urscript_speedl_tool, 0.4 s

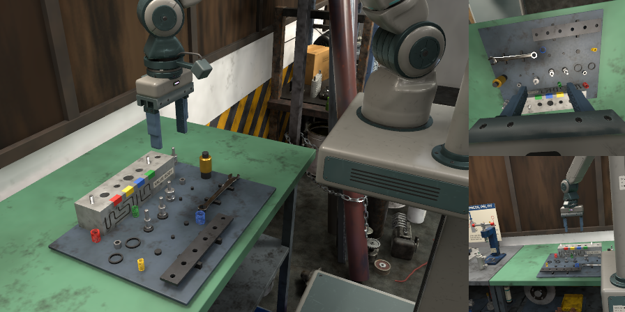R -124 348 735, 0 100 0, -49 0 -87, 70. Base. Camera 556, 0 47 88, 100 0 0

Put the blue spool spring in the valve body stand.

speedl(in_tool([0.087, -0.013, 0.182, 0.02, 0.02, 0.70]), a=5)
rq_move(183)
set_base([0.000, 0.000, 0.000])
